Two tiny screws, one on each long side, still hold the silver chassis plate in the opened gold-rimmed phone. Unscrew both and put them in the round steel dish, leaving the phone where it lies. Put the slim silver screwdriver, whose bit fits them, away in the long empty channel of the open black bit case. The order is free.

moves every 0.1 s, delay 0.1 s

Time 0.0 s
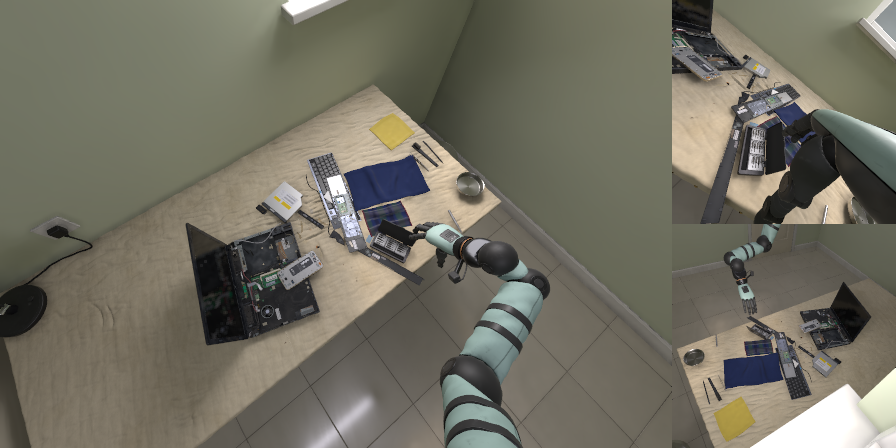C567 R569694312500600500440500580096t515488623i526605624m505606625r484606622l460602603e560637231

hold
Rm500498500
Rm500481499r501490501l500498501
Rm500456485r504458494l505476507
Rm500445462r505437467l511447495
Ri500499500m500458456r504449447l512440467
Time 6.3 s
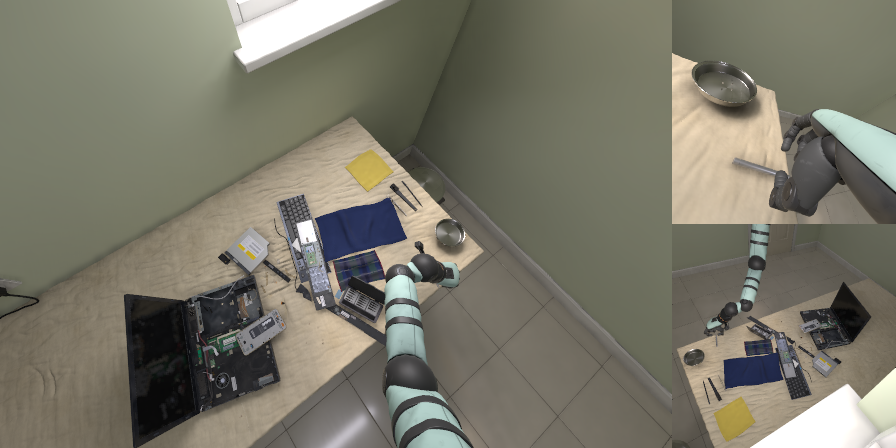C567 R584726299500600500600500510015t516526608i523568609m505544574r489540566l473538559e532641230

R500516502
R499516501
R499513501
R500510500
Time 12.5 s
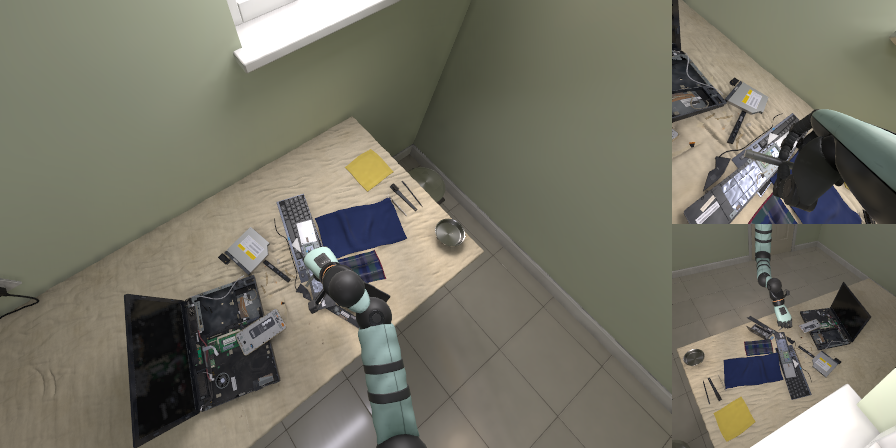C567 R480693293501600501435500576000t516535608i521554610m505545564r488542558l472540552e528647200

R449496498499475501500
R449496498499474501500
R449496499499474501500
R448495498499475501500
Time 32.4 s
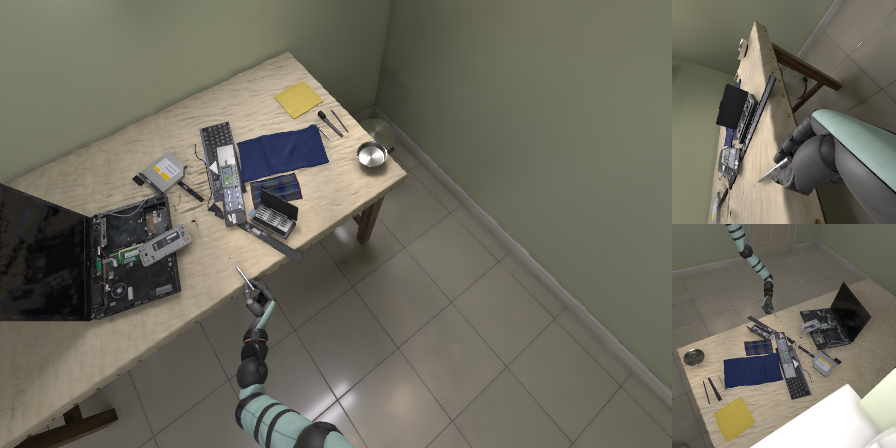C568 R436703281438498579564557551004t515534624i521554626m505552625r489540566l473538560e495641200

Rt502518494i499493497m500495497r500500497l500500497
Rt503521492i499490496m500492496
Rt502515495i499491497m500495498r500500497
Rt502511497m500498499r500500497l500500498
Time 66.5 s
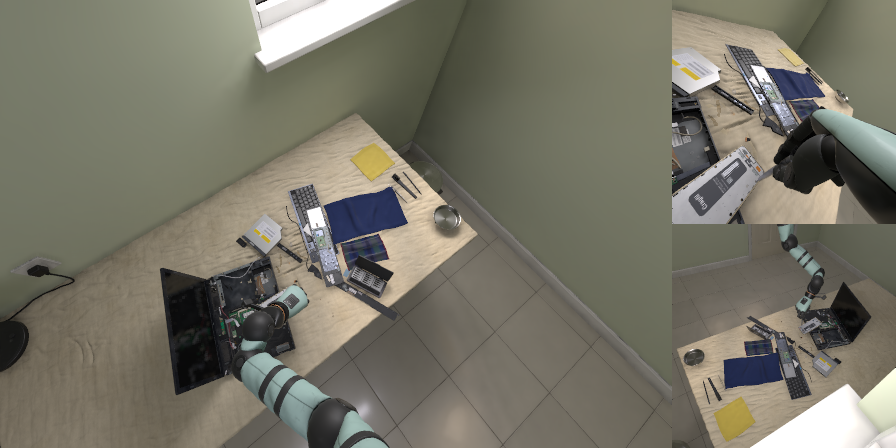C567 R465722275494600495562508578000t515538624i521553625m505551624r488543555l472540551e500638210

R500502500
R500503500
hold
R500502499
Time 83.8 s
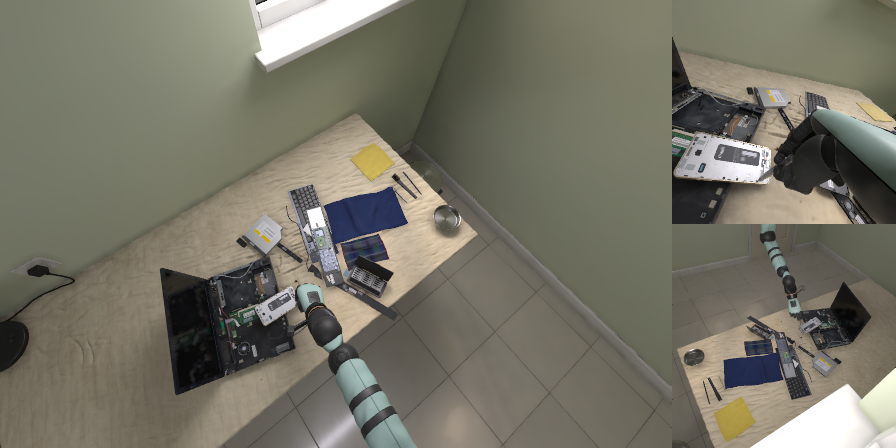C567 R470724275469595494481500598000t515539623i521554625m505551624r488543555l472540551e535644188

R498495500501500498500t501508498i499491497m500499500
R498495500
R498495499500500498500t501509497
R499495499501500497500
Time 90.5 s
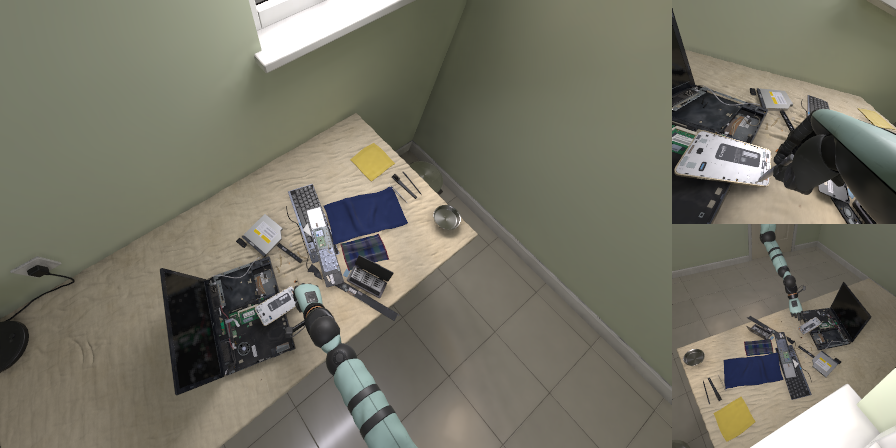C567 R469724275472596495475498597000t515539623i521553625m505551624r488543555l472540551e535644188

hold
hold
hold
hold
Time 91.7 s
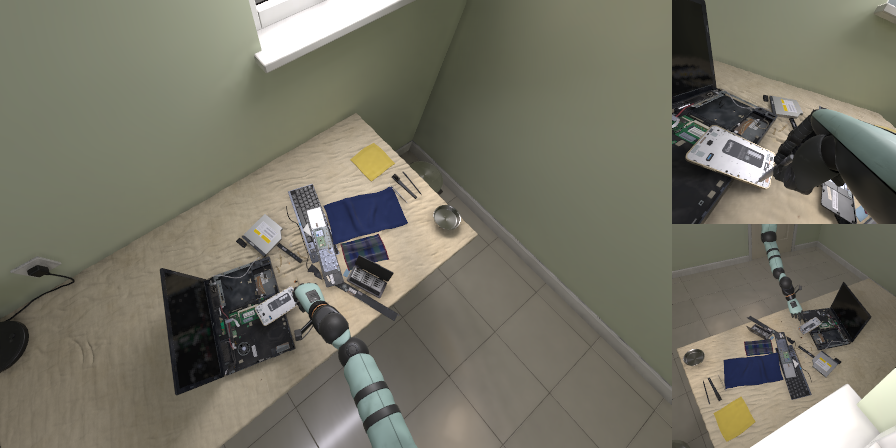C567 R469724275469595494458492590000t515539623i521553625m505550624r488543555l472540551e533644189

R501504498507474503500
R501503498506474503500
R501503498506475503500
R500503498507475503500
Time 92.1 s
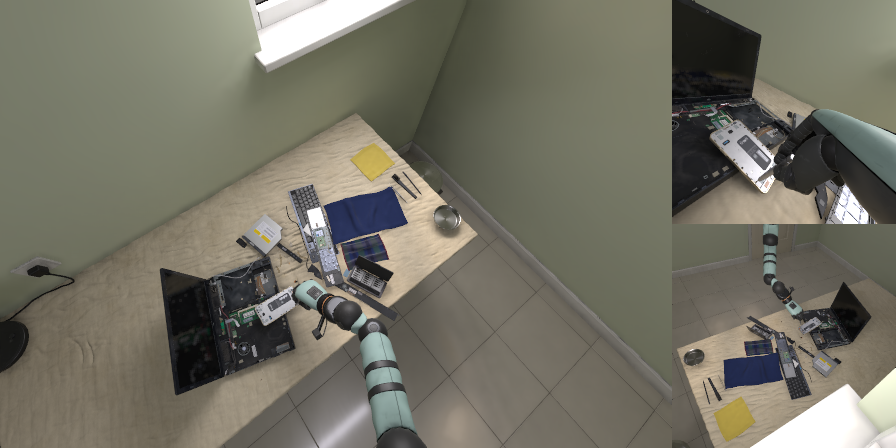C567 R470725275467594493428480566000t515539623i521553625m505551624r488543555l472540551e530644199

R499503498507474502500
R499502498508474501500
R498502496509474500500
R498502495509475500500
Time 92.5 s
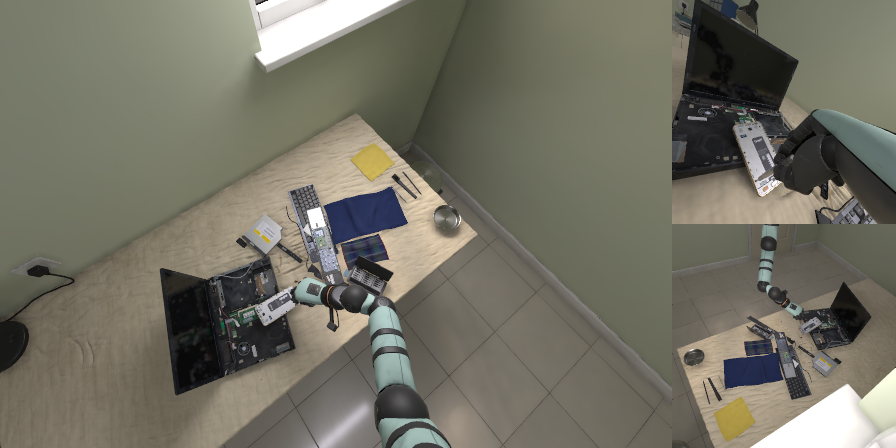C567 R470725275467594492410471532000t515539623i521553625m505551624r488543555l472540551e530642217

R498502495509475500500
R498502495510475499500
R498502494511475499500
R498502492512476498500
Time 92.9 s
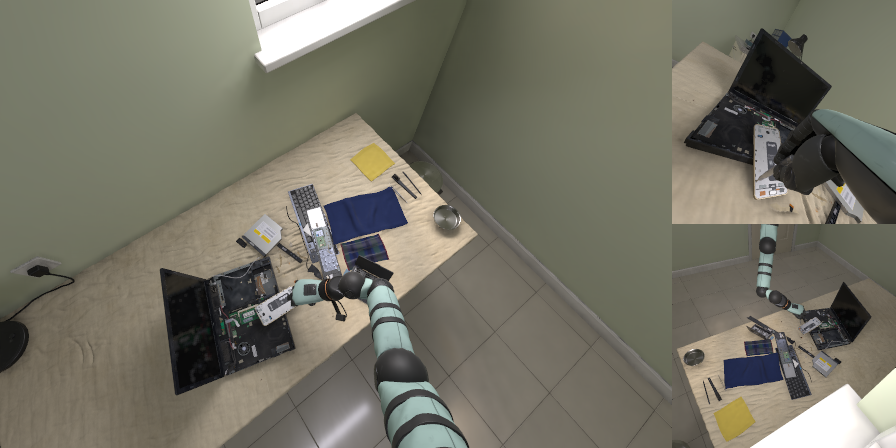C567 R469724274470595495405470492000t515538623i521553625m505550623r488543555l472540551e530636233

R497502493512477497500
R497502493509480497500
R498502496507485498500
R499503497504491499500
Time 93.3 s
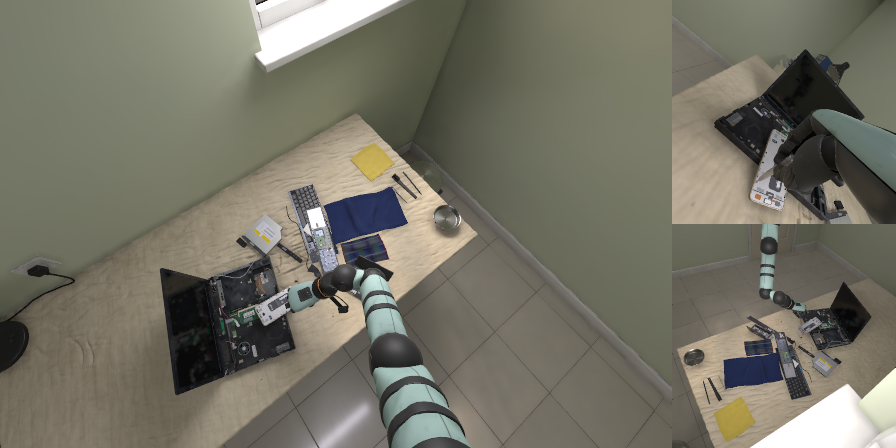C567 R469724272474596502413477456000t515538623i521553625m505550623r488543555l472540551e527634239

hold
hold
hold
hold
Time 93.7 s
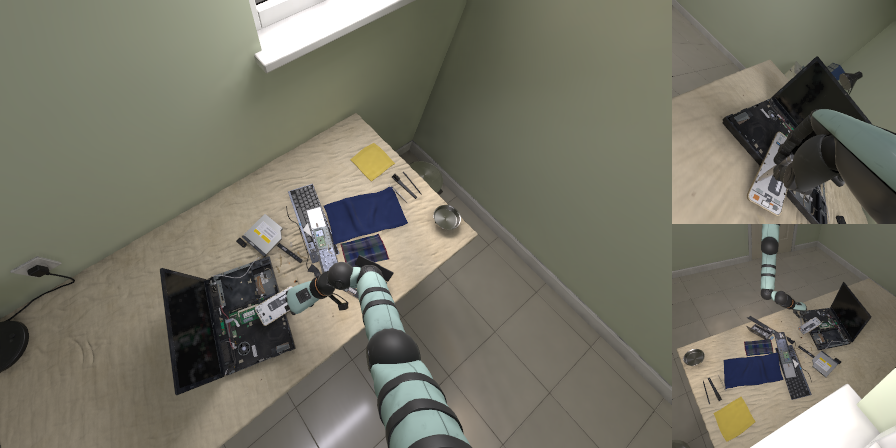C567 R469724271474596504417480449000t515538623i521553625m505550623r488543555l472540551e526633240

R500503498502496499500
R500503497504490499500
R500503496506485499500
R500503496508482498500
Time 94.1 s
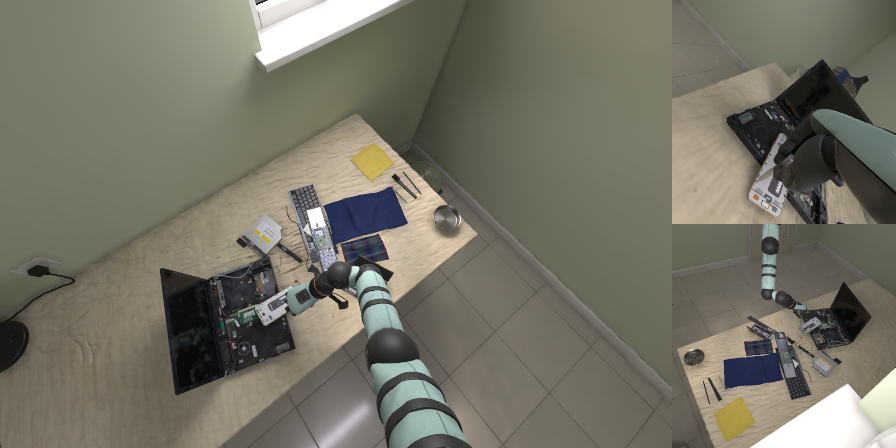C567 R469724271474596505420482442000t515538623i521553625m505550623r488543555l472540551e526632241

R500503495509480498500
R500503496509479498500
R500503498508479497500
R500503498508480497500
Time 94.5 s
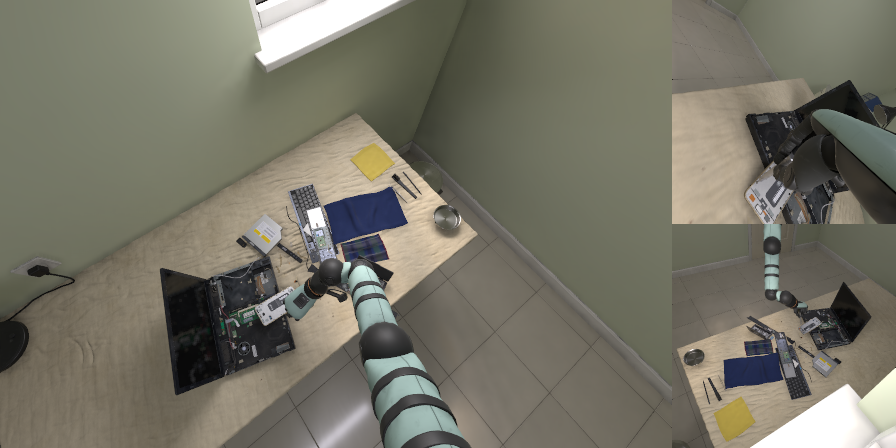C567 R469725269474596510441493420000t515538623i521553625m505550623r488543555l472540551e523631243

R500503498506483498500
R501503498504487499500
R500502501503493499500
hold
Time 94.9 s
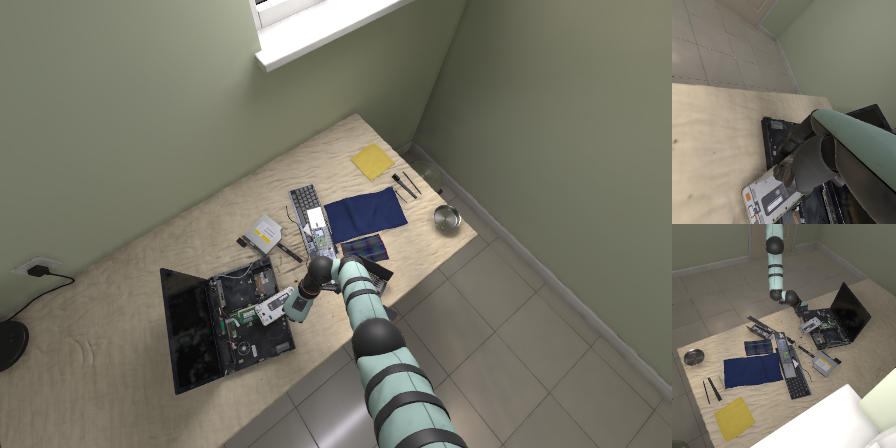C567 R469725269473596513463502407000t515539623i521553625m505550623r488543555l472540551e519629245

hold
hold
hold
R499502500501495499500
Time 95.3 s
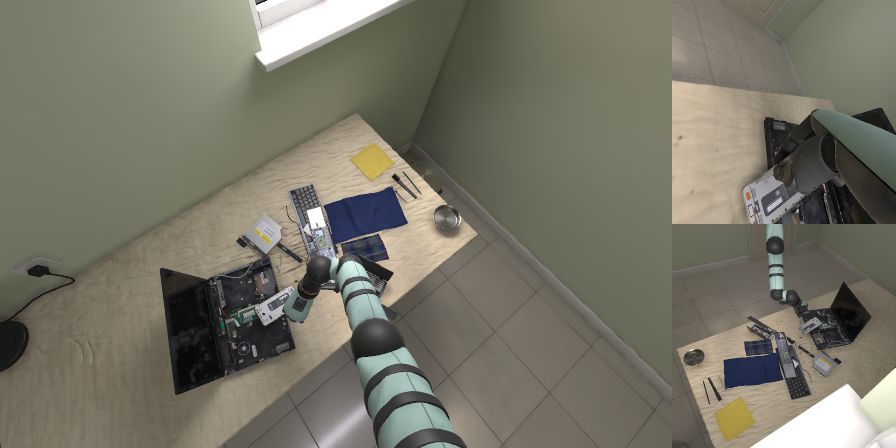C567 R469725269474596513465503406000t515539623i521553625m505550623r488543555l472540551e519630245

R499502500503489498500
R499502501505483497500
R501503500506479497500
R500502501506477497500
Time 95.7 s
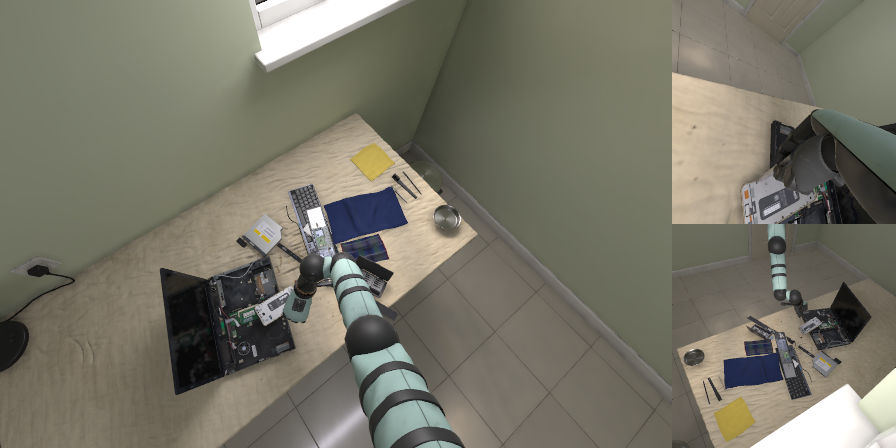C567 R470725269474596513484509402000t515539623i521553625m505550623r488543555l472540551e516628246

R500502501505476497500
R500502502505476497500
R501502502506476497500
R501502503505476498500
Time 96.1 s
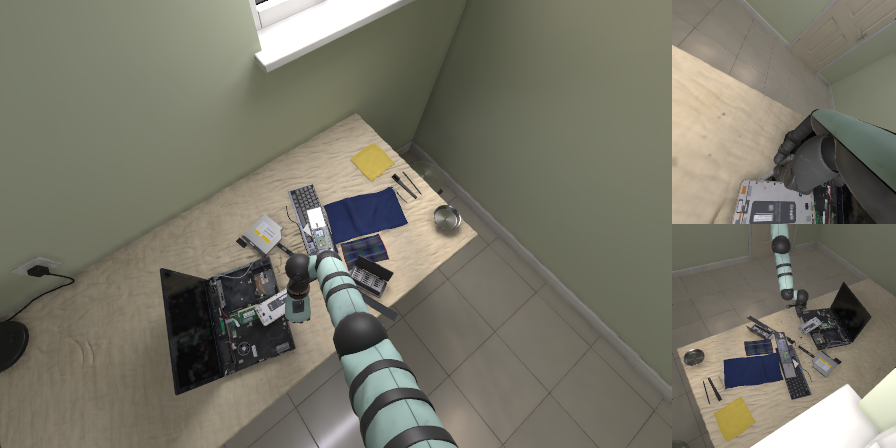C567 R470725270473596512520517404000t515539623i521553625m505550623r488543555l472540551e511627247

R501502503504477498500
R500502503504481499500
R500502501503485499500
R500502500502492499500
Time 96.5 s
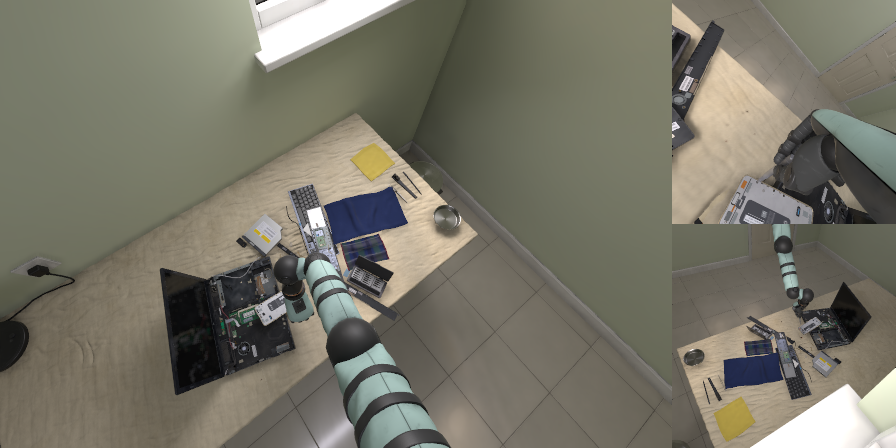C567 R471725271471595509549522416000t515539623i521553625m505550623r488543555l472540551e508627244

hold
hold
hold
R499499500
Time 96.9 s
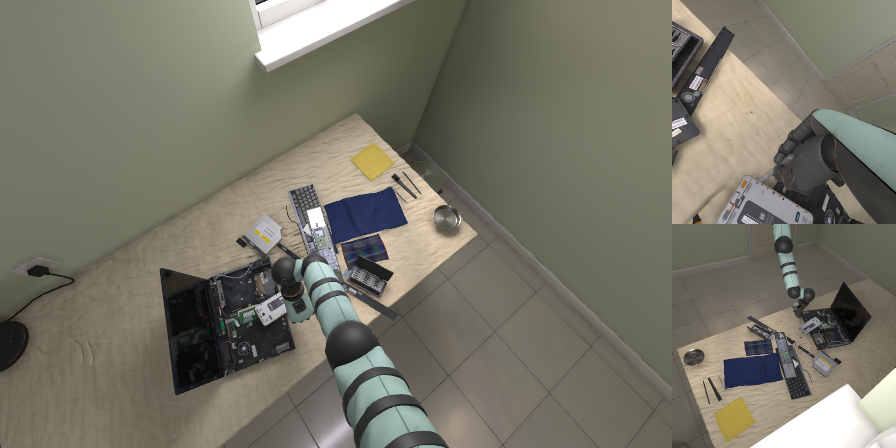C567 R471725271472596509553523418000t515539623i521553625m505550623r488543555l472540551e508628243

R500497500
R500496500
R500495500t501509498i499491497m500499500
R500495501
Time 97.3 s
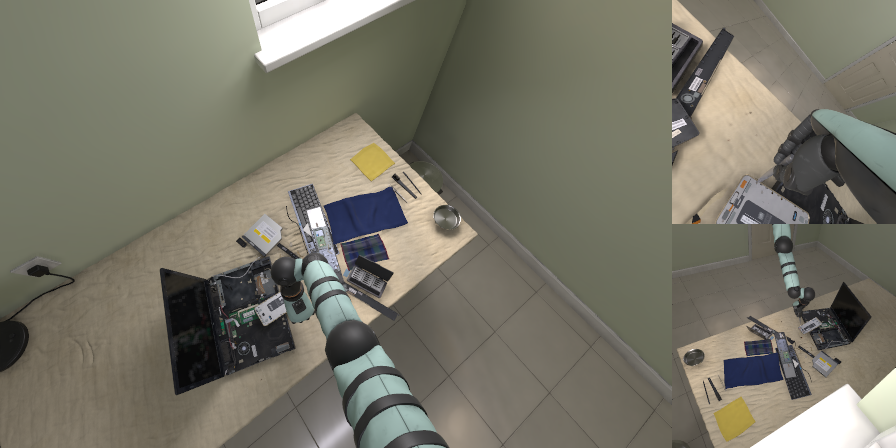C567 R471724271472596509553523418000t515539623i521553625m505551624r488543555l472540551e508628243

R501496501
R500496500t501509497m500499499
R500496499
R500496500
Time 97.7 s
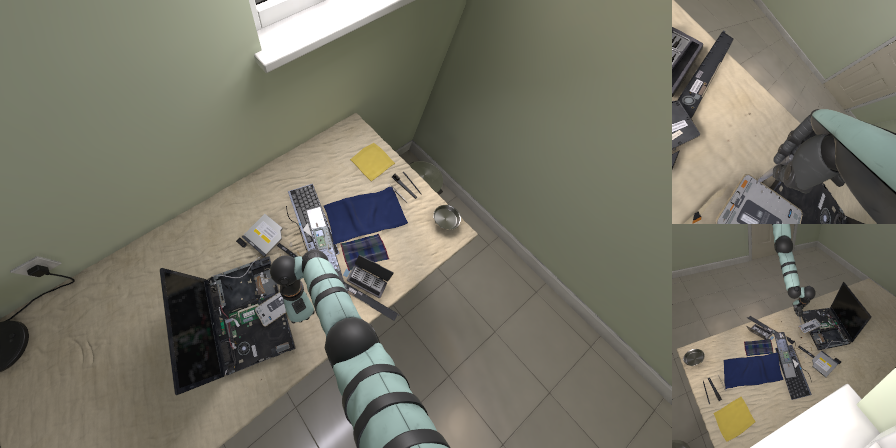C567 R471722271472595509553523418000t515538624i521554626m505551624r488543555l472540551e508627245

R500496500499502500500
R499496499498511501500
R498498497495524502500
R498499495492537503500
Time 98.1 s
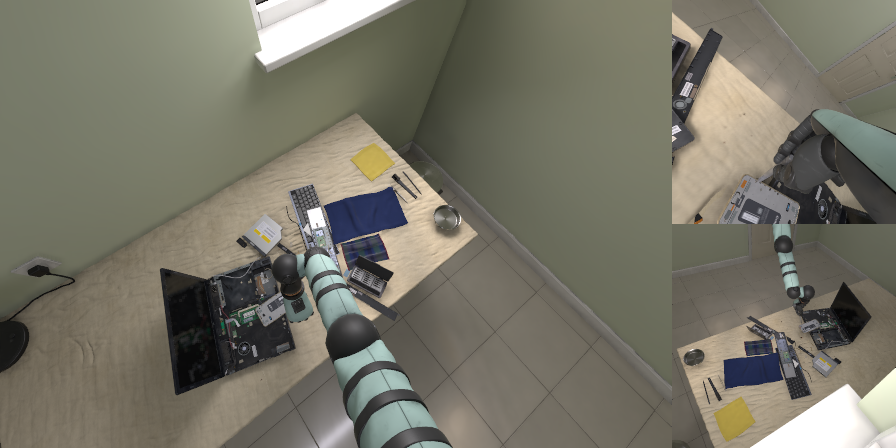C567 R471720271472595510547523415000t515538624i521554626m505551624r488543555l472540551e508626246

R497499496490546504500t501510496
R498500497487550505500t501512495i499489495m500498499
R498500500486550506500t501514495i499488495m500497499
R498499502484549506500
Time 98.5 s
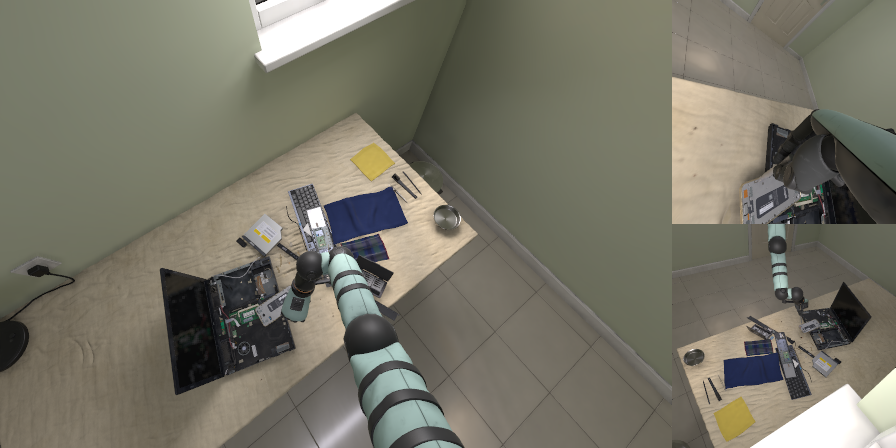C567 R469720269475596513474506404000t515538624i521554625m505551624r488543555l472540551e516628246

R498499504482549505500i499488495m500496498
R499499508480549505500
R501500509478548506500
R503501510477548505500
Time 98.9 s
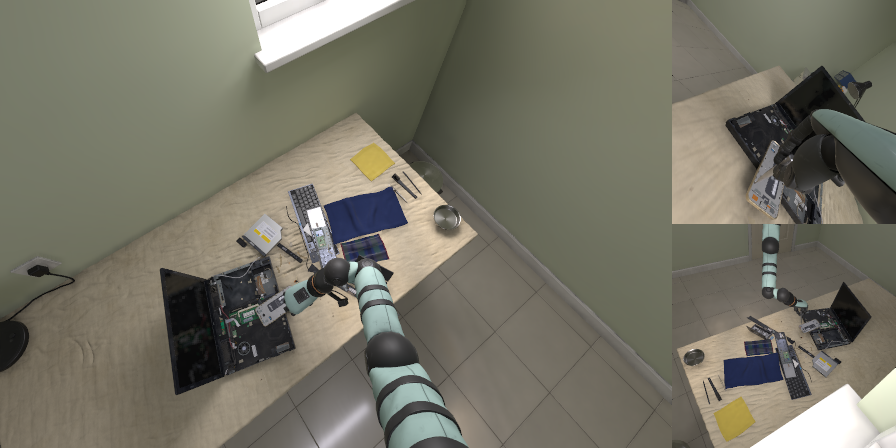C567 R469719271475597503416480449000t515538624i521554625m505551624r488543555l472540551e526634238

R503501510477549504500
R502502506479548502500
R502502504482547500500
R500501502486544498500
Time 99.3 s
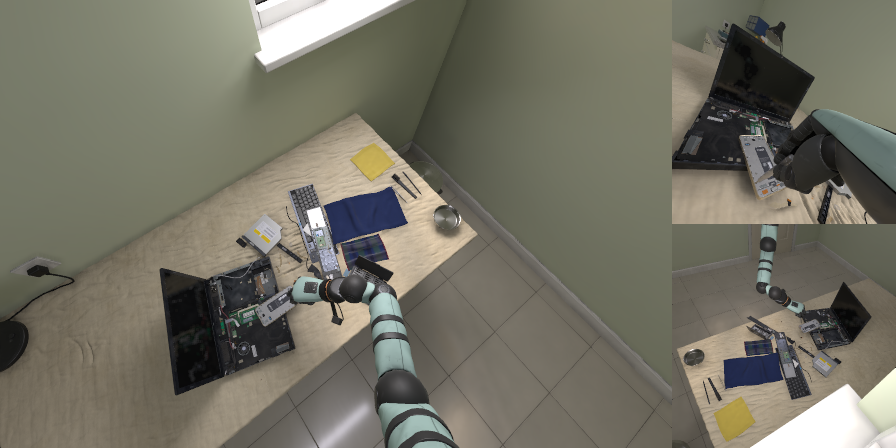C567 R470720275469595491407472525000t515538624i521554625m505551624r488543555l472540551e530640221

R498500500490540495500
R497498499491537494500
R498498498492534495500
R499499500494532495500
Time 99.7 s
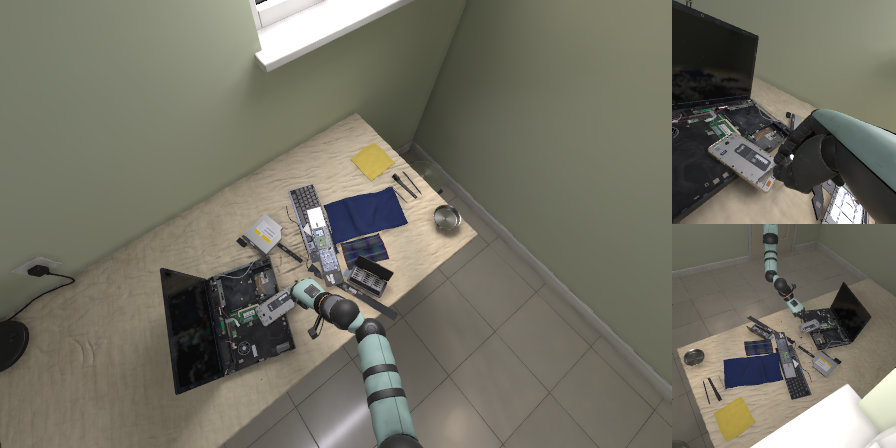C567 R469720275470595492437486576000t515538624i521554625m505551624r488543555l472540551e530644195

R499499500494531495500
R499499500494531495500
R499499500493531495500
R499499500493532496500
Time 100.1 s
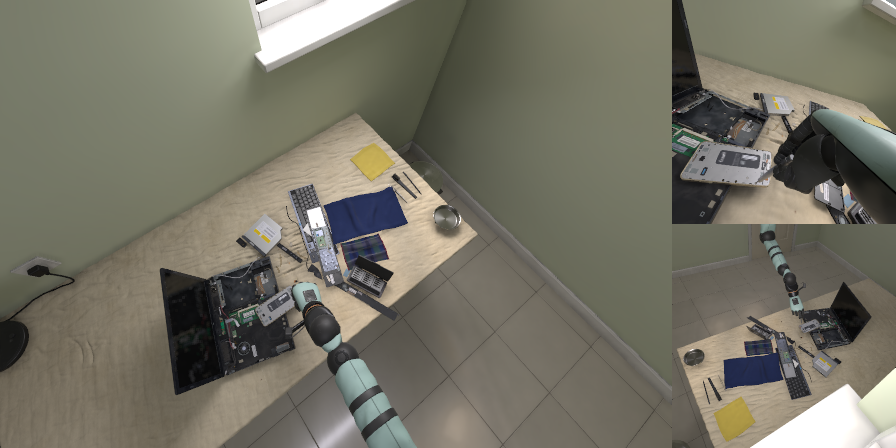C567 R468720275474596495478499597000t515538624i521554625m505551624r488543555l472540551e535643187

R499499501493533496500
R500500500492534496500
R499500500491535496500
R499500499491533496500
